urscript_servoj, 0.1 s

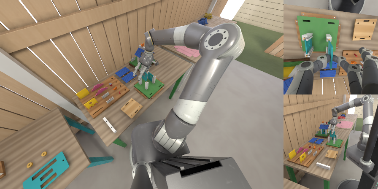R joints 50 38 63 100 -50 74 -125, 597 -1 228, -1 14 -99, -57 81 12, 0, tips 0 -11 174, 30 96 176, 0 11 177, -30 96 176. Torso joints 798. Base. Camera 8 143 813, 53 -11 -84, -20 -98 0
servoj([0.8647, 0.6706, 1.0921, 1.7376, -0.8658, 1.2973, -2.1787])
rq_move(255)
set_thumb([0.000, -0.011, 0.174])
set_index([0.030, 0.096, 0.176])
set_middle([0.000, 0.011, 0.177])
set_ring([-0.030, 0.096, 0.176])
set_torso([0.798])
set_base([0.000, 0.000, 0.0000])

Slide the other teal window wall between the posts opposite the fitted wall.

servoj([0.8581, 0.6744, 1.0865, 1.7358, -0.8667, 1.2922, -2.1664])
set_thumb([0.000, 0.014, 0.161])
set_middle([0.000, -0.028, 0.152])
set_base([0.000, 0.000, 0.0002])
